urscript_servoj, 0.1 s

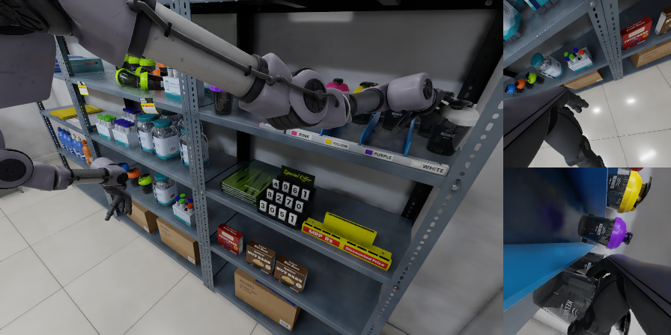R joints 50 37 34 1 -21 -51, 639 -791 1332, 19 -89 -42, 98 21 0, 77, tips 15 1 124, 25 92 126, 5 93 125, -15 98 121, -37 89 109. L joints 0 -3 63 -11 -56 14, 330 263 858, -50 0 -87, -85 -18 49, 96, tips 15 12 123, 26 -105 124, 5 -106 125, -16 -106 122, -40 -102 103. Torso joints 762. Base. Camera -137 -516 1529, 80 32 -50, 39 -92 3
servoj([0.8683, 0.6489, 0.5978, 0.0129, -0.3731, -0.8890]) # right
rq_move(51) # right
set_thumb([0.015, 0.001, 0.124]) # right
set_index([0.025, 0.092, 0.126]) # right
set_middle([0.005, 0.093, 0.125]) # right
set_ring([-0.015, 0.098, 0.121]) # right
set_little([-0.037, 0.089, 0.109]) # right
servoj([-0.0034, -0.0521, 1.0971, -0.1945, -0.9835, 0.2456]) # left
rq_move(0) # left
set_thumb([0.015, 0.012, 0.123]) # left
set_index([0.026, -0.105, 0.124]) # left
set_middle([0.005, -0.106, 0.125]) # left
set_ring([-0.016, -0.106, 0.122]) # left
set_little([-0.040, -0.102, 0.103]) # left
set_torso([0.762])
set_base([0.000, 0.000, 0.0000])

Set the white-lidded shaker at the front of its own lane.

servoj([0.8673, 0.6500, 0.6039, 0.0150, -0.3778, -0.8897]) # right
rq_move(91) # right
set_thumb([0.015, 0.018, 0.125]) # right
set_index([0.024, 0.084, 0.126]) # right
set_middle([0.005, 0.089, 0.125]) # right
set_ring([-0.015, 0.095, 0.121]) # right
set_little([-0.036, 0.088, 0.109]) # right
